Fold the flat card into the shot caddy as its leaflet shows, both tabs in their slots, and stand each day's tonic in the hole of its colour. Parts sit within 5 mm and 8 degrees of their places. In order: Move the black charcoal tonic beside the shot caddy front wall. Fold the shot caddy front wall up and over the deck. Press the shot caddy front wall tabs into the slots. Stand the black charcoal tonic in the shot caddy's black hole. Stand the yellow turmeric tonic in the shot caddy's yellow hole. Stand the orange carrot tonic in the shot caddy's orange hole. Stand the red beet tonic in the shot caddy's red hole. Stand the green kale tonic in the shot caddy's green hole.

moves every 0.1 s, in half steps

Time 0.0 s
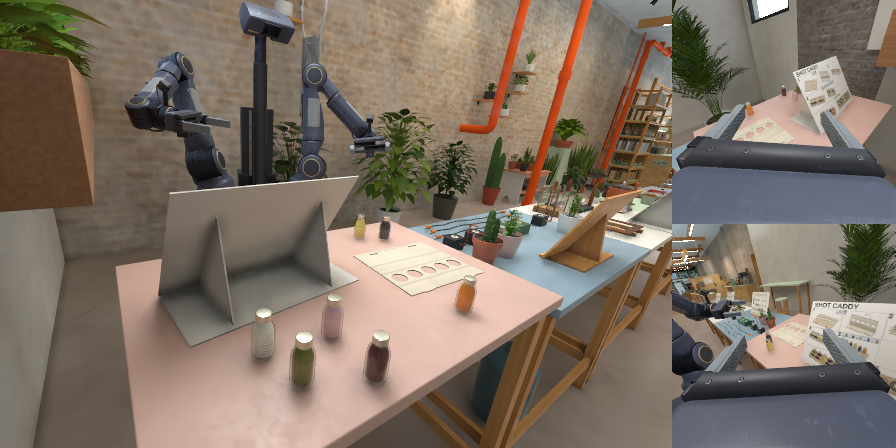C519 R420516482599507488488509401110e357476558 L531528522493510401402518509110e477470584

L500500500500500500460
L507512497506502501460
L517534491514502501460
L530554484525504501500
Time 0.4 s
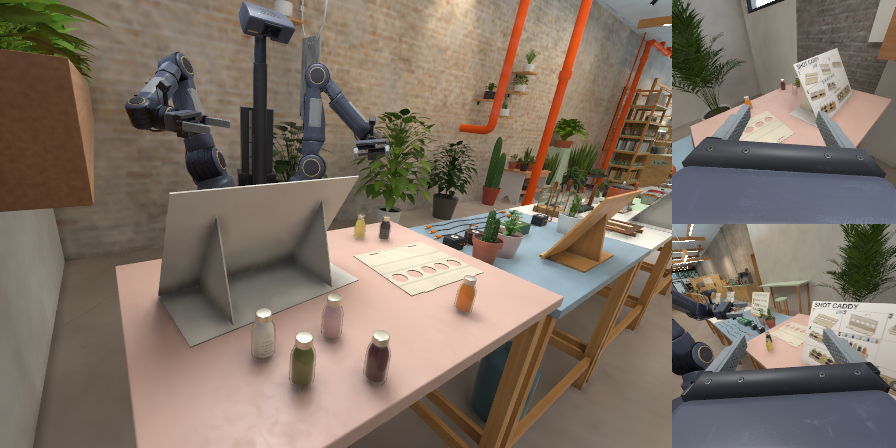C519 R420516482599507488488509401110e357476558 L533533521491517402402516512088e480470584

L537568481531506502460
L541576480535506502470
L541576480537506501500
L541576480537506501500
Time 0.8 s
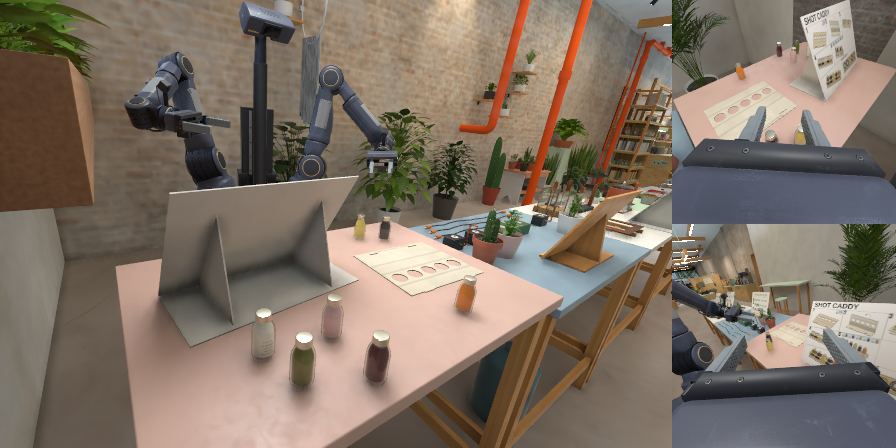C519 R420516482599507488488509401110e357476558 L542549516485542410403510521051e494471584

L541574482535504502500
L541574482535504502500
L539572482535504502500
L534560485529504501500
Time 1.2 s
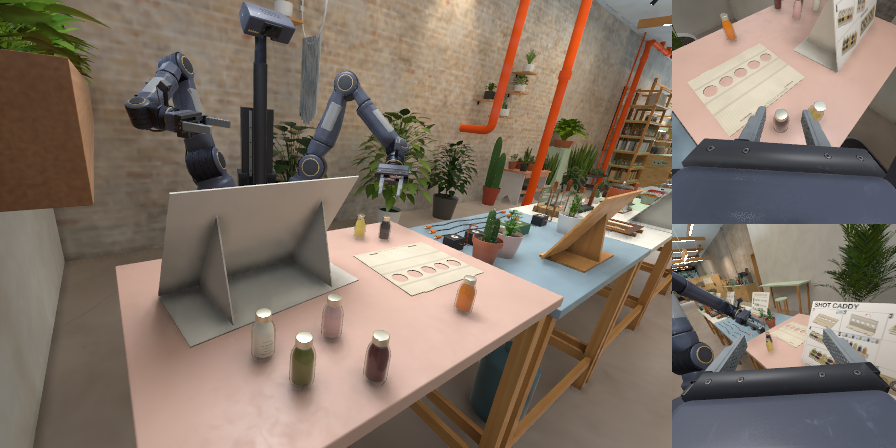C519 R420516482599507488488509401110e357476558 L550563513481561423403503526051e509475582

L523542492520504500500
L511524496512502500500
L504508499
hold
hold
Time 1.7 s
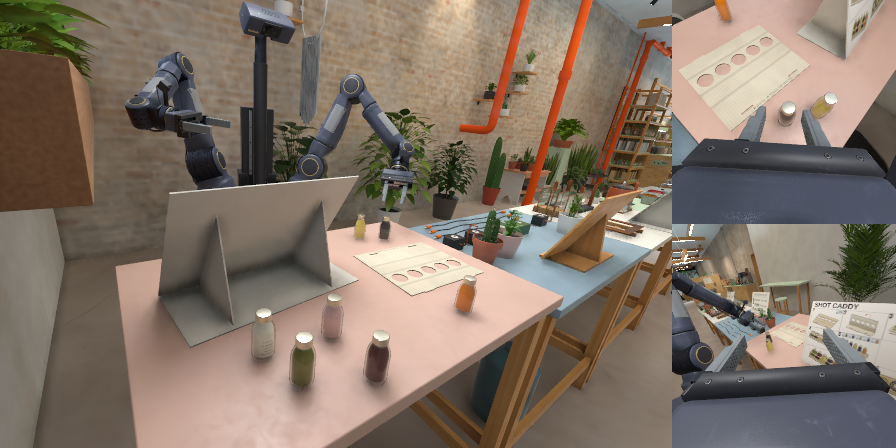C519 R420516482599507488488509401110e357476558 L554570511480568429404500528051e515477581

hold
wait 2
L496498503
hold
hold
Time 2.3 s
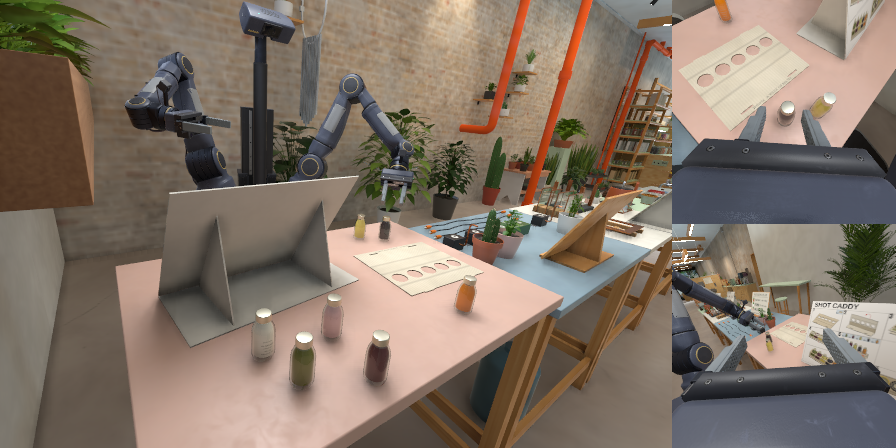C519 R420516482599507488488509401110e357476558 L554569511480568429404501528051e515477581

L498502498
L490518492
L481536485
L481540477
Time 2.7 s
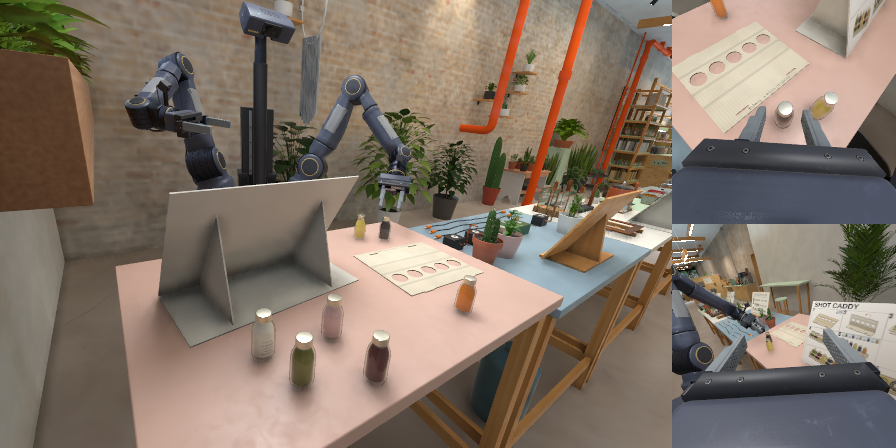C519 R420516482599507488488509401110e357476558 L551575509480568429404500528051e517478581

L484536470
L488532470
L491526473
L495514485
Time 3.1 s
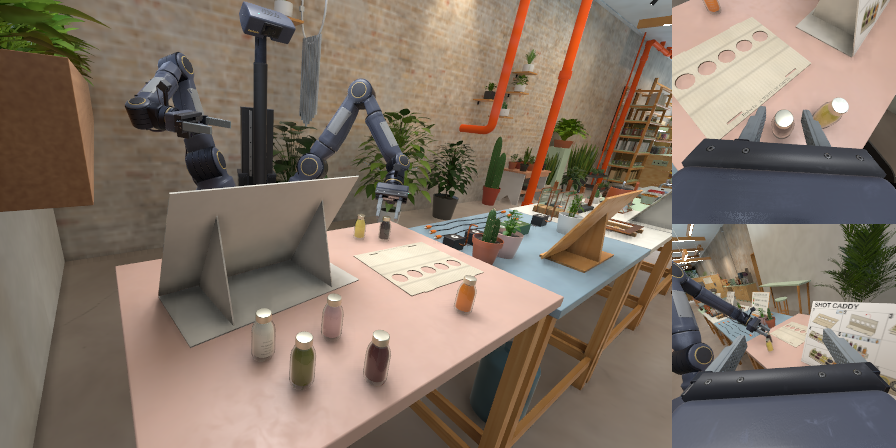C519 R420516482599507488488509401110e357476558 L549581503480568429404500528051e523481578

hold
hold
hold
L498498500502500500465
hold
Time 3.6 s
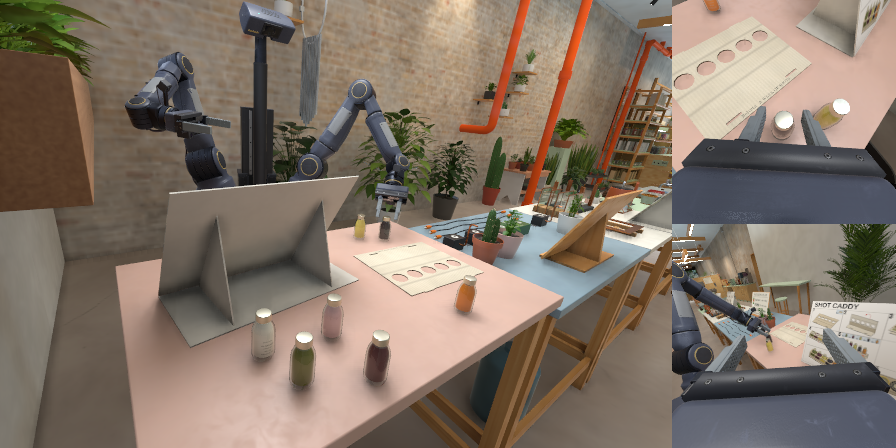C519 R420516482599507488488509401110e357476558 L549581503480568430404500528051e524481578

hold
L500500502
hold
hold
hold
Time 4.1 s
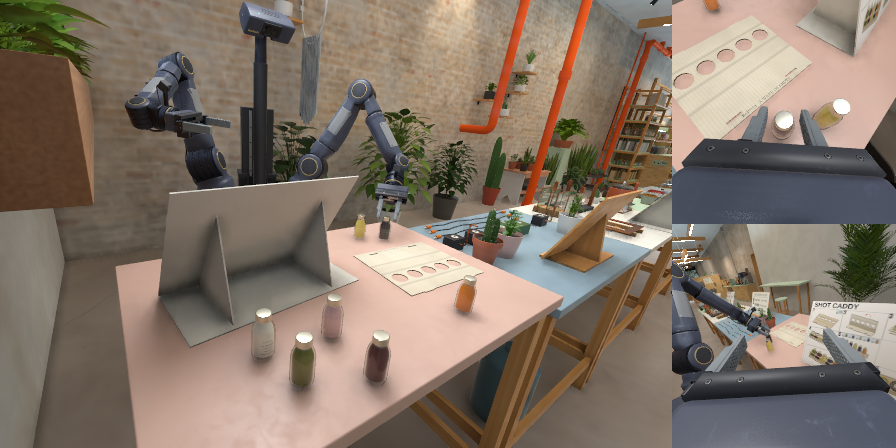C519 R420516482599507488488509401110e357476558 L549581503480569430404500528038e524481578

hold
hold
hold
L498482500
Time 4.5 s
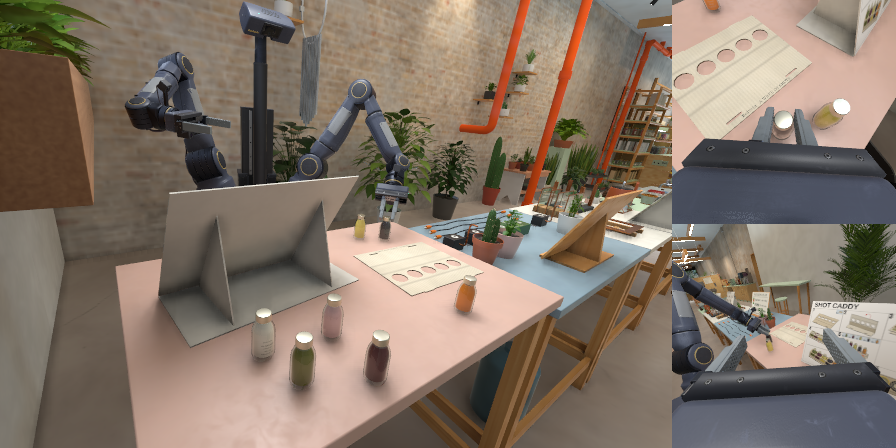C519 R420516482599507488488509401110e357476558 L549581503480569430404500528028e524481578

L498452500
L497438482
L493444450
L491460420
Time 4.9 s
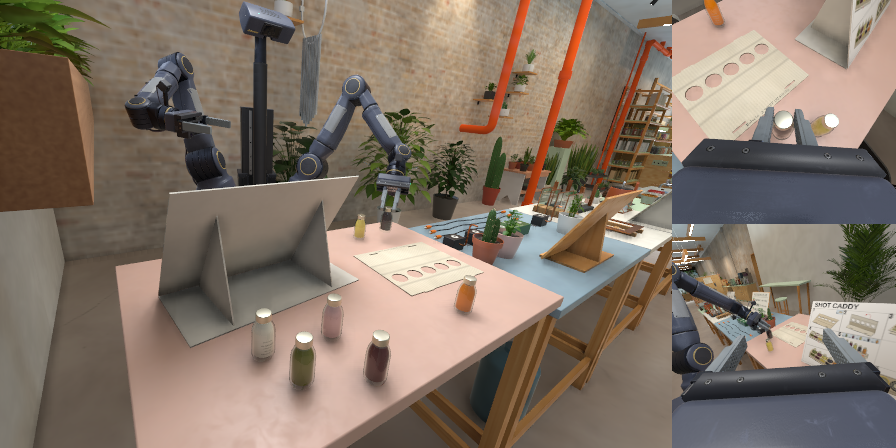C519 R420516482599507488488509401110e357476558 L549572500480569430404500528028e518478579

L490478404498500500500
L489492400e543522469
L487496399
L487494399
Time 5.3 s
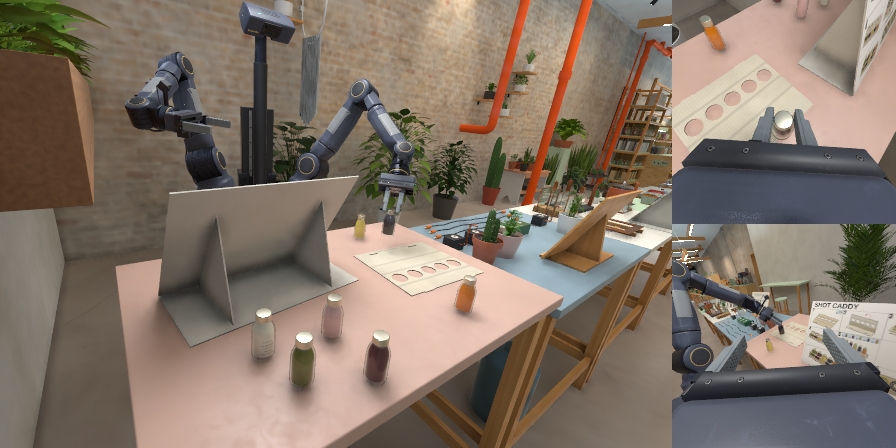C519 R420516482599507488488509401110e357476558 L547568476480568430404500528028e526482572

L487494397
L489496400
R498498502 L489496398
L489494398
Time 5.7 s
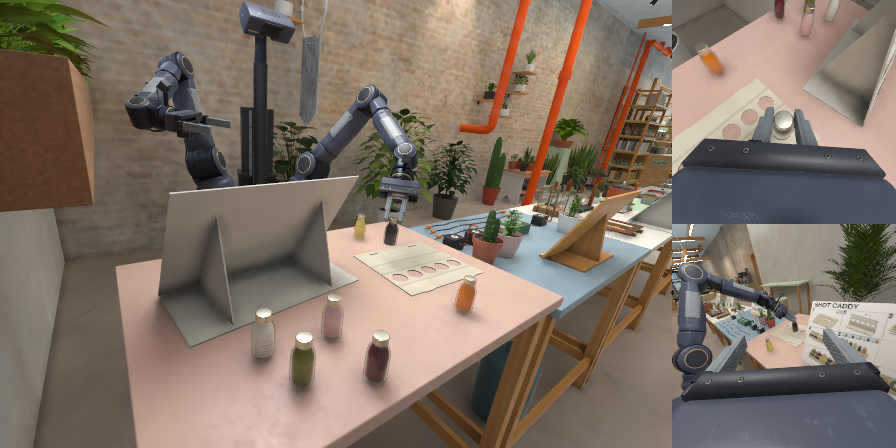C519 R420516482599507488488509401110e357476558 L544568457480568430404500528028e532488558

L489494398
L490496402
L488496403
L489496400
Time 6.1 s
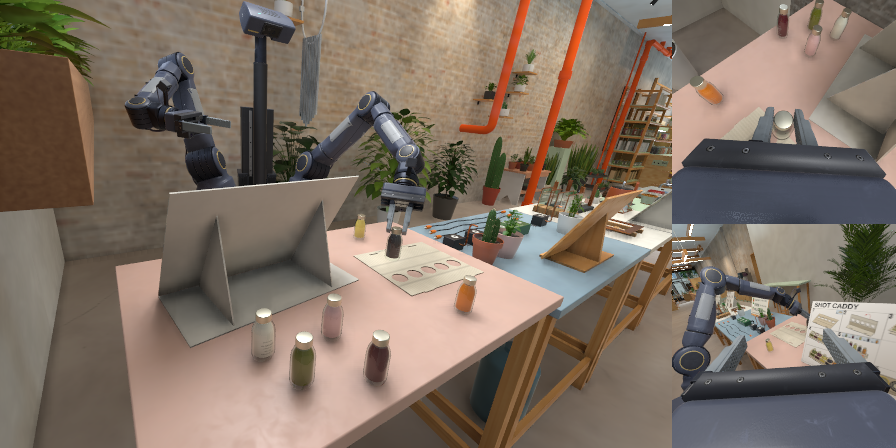C519 R420516482599507488488509401110e357476558 L542567431480568430404500528028e531495540

L489496400
L491508410
L491526432
L496544458
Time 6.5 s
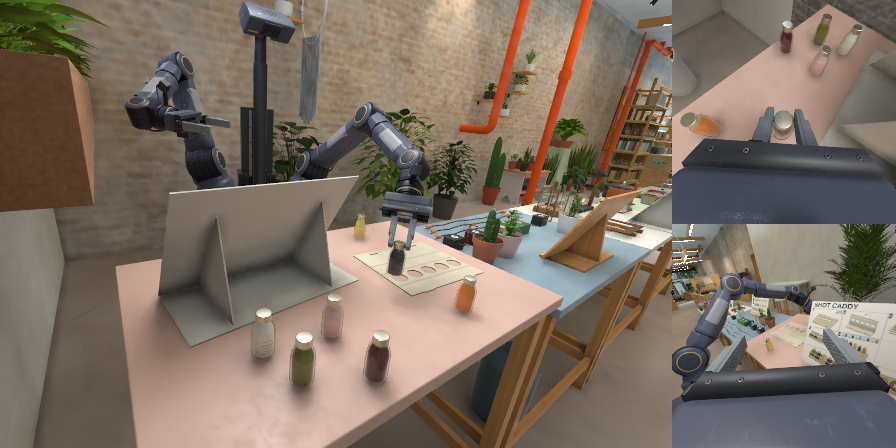C519 R420516482599507488488509401110e357476559 L540568413480568430404500528028e529505524

L501554484
L502550500
L501536504e516522497
L499522504
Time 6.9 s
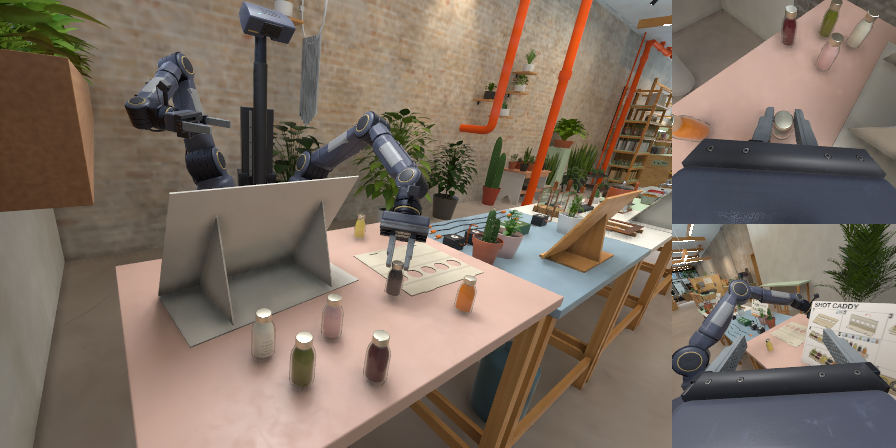C519 R420516482599507488488509401110e357476559 L540580409480568430404500528028e531511521

hold
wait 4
L500498502
hold
hold
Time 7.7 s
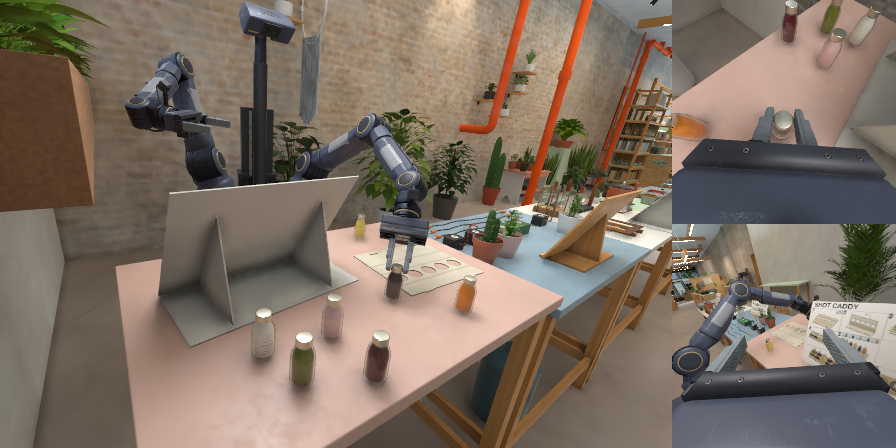C519 R420516482599507488488509401110e357476559 L540581410480568430404500528028e531511521

hold
L500498502500500500522
hold
hold
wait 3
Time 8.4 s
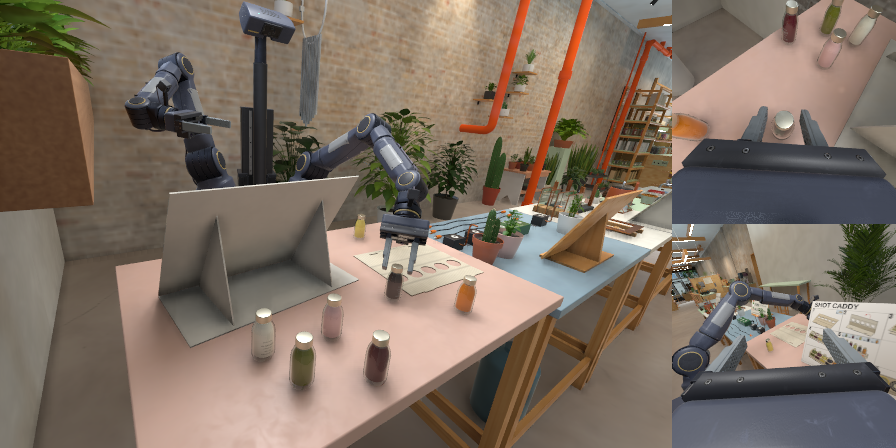C519 R420516482599507488488509401110e357476559 L540581409480568430404500528050e531512521

L498498502
hold
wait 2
R498496502 L500494500
R498484502e500484498 L500482500e500486498
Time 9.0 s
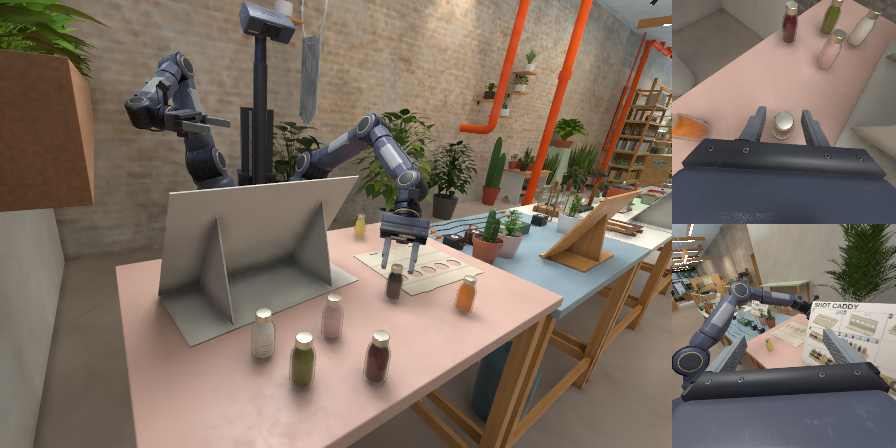C519 R420516482599507488488510401110e357476559 L540581409480568430404500528050e531511521

R498468502e499466496 L498468502e502468498
R500454502e500456498 L498454502e500458500
R500446502e501458504 L498446502e498454500
R498448502e501458504 L500446502e498454500
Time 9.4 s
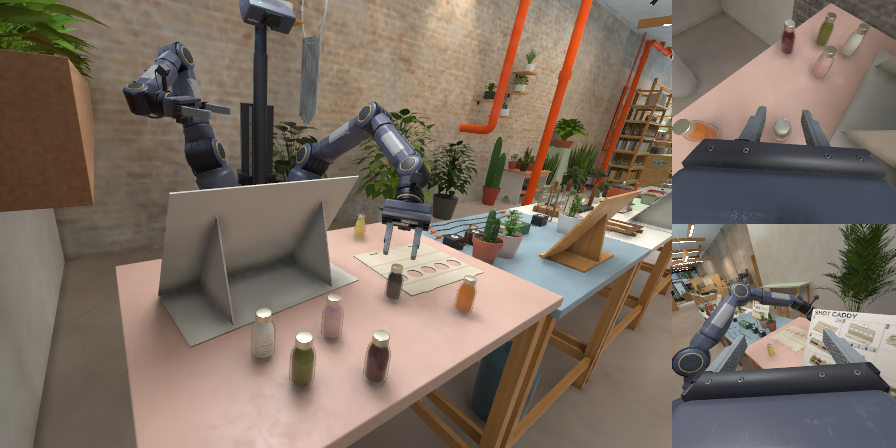C519 R420507482599507488488509401110e357468559 L540572409480568430404500528050e531503521

R499456504e500458500 L500454502e500458498
R498460502e499458496 L500460502e500462498
R498458502e500458498 L498458502e500460498
R498456502e500458498 L498456502e500458500
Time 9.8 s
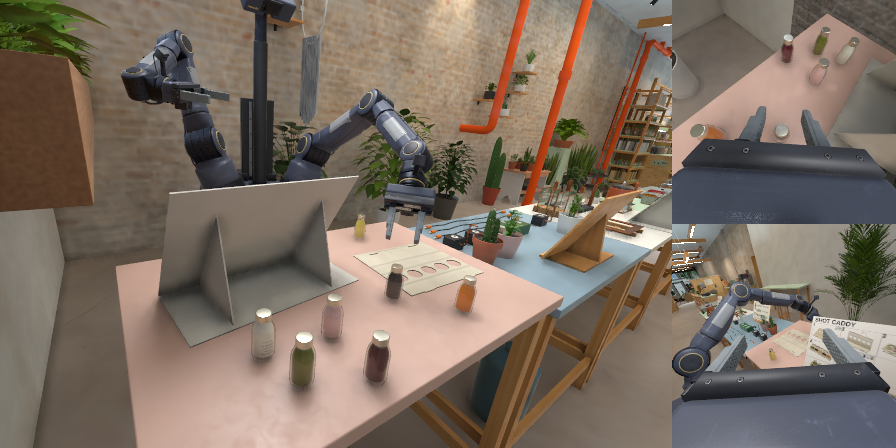C519 R420497482599507488488509401110e357459560 L540562409480568430404500528050e531493521

R500460502e499458496 L498460502e502462498
R500472502e500456490 L500470502e504468497
hold
hold
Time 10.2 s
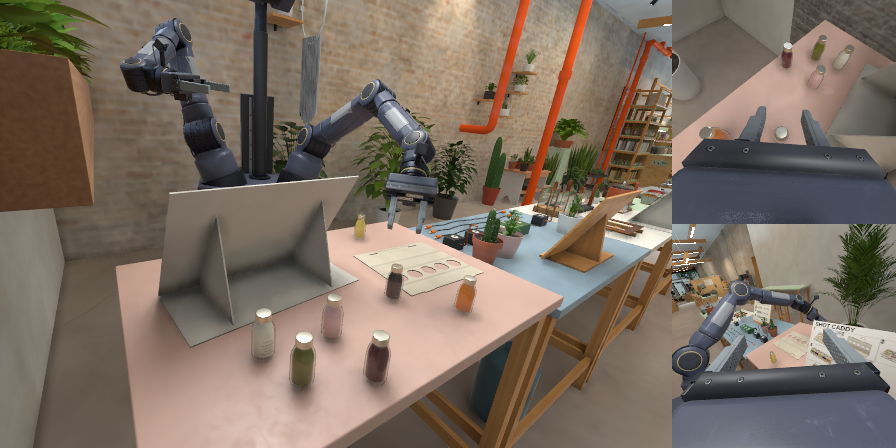C519 R420492482599507488488509401110e357451558 L540557409480568430404500528050e532487520

hold
R498496502
hold
R503500504500500500460 L499498504500500500522
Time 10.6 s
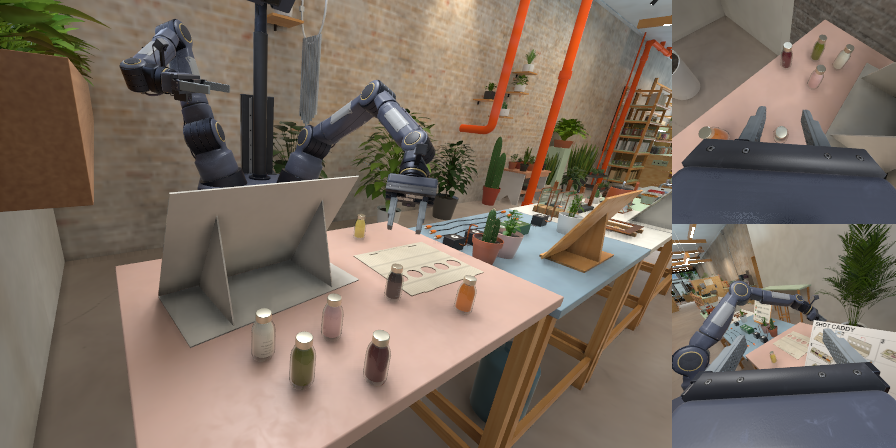C519 R420492482599507488488509401110e357451559 L540557409480568430404500528050e532487521

R525508505501496504460 L503502516504502499500
R553518510503494506460 L509506529510504498500
R576526514504492509500 L516510544515506495500
R590532516504490511500 L519512556517508495500
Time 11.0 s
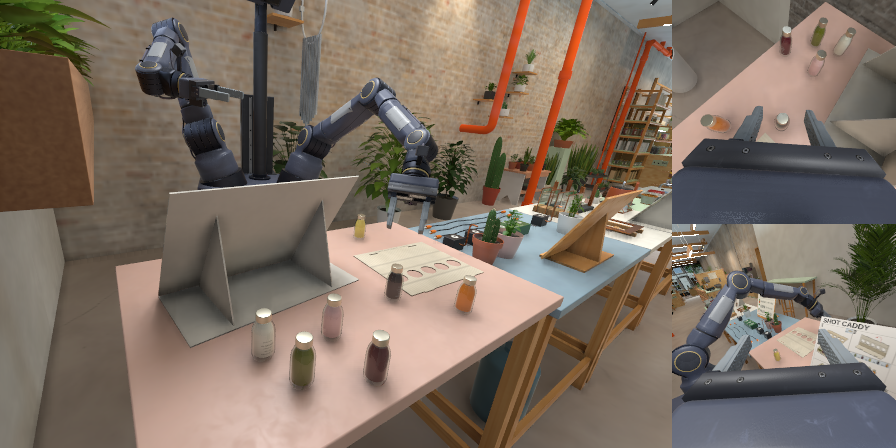C519 R430495484599511493492511401096e356451555 L542558415479573435405500530059e532485522

R597536516504488511460 L520514561519508494500
R597536516506488511460 L520518563521508494500
R597536518506488511460 L520516565521510494500
R597536518504488511460 L520516565521510494500
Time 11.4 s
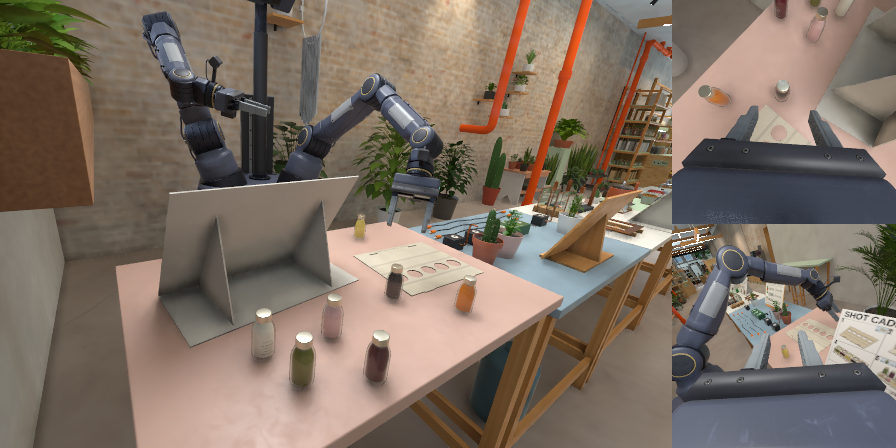C519 R452503487598520503500515401039e356450540 L546562428479583448407499536072e532482525

R595540517505488513461 L522516565521510494500
R595542517505488513500 L520516565523510494500
R590546516504488511500 L522516565523510492500
R588550516504488511500 L524512565523510492500
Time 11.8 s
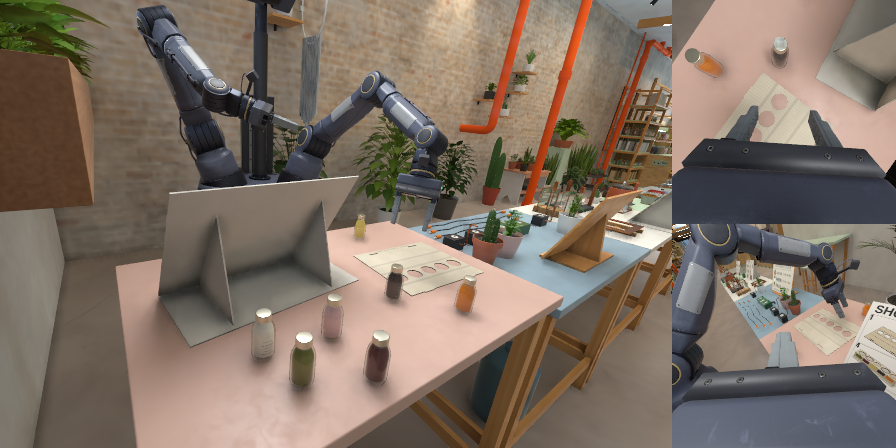C519 R475514491594530515509519402000e364451519 L552566444480592466410497544072e531479527

R587554516502492512500 L524512565523510494500
R584558515498496513500 L526512562523510494500
R584564513494500511500 L528510562515510495500
R581566511492502510500 L528506560506510499500
